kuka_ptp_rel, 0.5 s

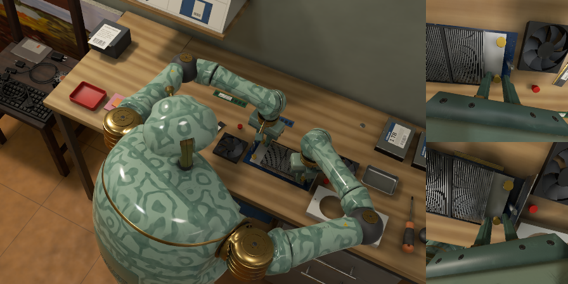R joints 96 31 -93 100 113 -101 53, 514 -121 36, 0 0 -100, 74 -67 0, 24. L joints 96 21 -94 91 115 -101 -67, 524 69 36, -1 0 -100, -19 98 0, 25. Torso joints 218. Base. Camera -265 -467 1419, 40 39 -83, 73 -69 2

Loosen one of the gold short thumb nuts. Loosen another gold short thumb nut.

R: PTP_REL {A1 6.54, A2 -0.85, A3 -8.51, A4 0.38, A5 1.08, A6 7.70, A7 61.61}
L: PTP_REL {A1 -5.70, A2 0.30, A3 7.83, A4 0.47, A5 -1.48, A6 -7.34, A7 -61.84}
